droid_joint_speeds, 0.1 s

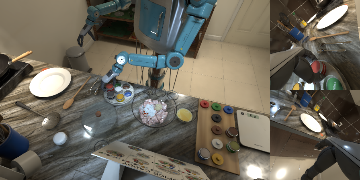R joints -13 41 6 109 35 -57 9, 382 -405 103, 0 0 -100, 100 0 0, 96, tips 15 -12 123, 21 106 124, 4 106 125. L joints 25 8 -49 82 -4 -65 47, 470 41 47, 0 0 -100, -100 8 0, 43, tips 15 -18 124, 24 -76 125, 6 -76 125. Torso joints 496. Base. Camera 728 645 796, -38 -50 -78, -79 61 -1

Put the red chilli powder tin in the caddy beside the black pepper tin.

[0.02, 0.00, -0.01, -0.02, 0.00, 0.00, 0.00, 0.00, 0.000, 0.000, 0.000, 0.000, 0.000, 0.000, 0.000, 0.000, 0.000, 0.01, -0.02, 0.00, -0.06, 0.00, 0.04, 0.00, 0.71, 0.000, 0.000, 0.000, 0.000, 0.000, 0.000, 0.000, 0.000, 0.000, 0.000, 0.000, 0.000, 0.00]
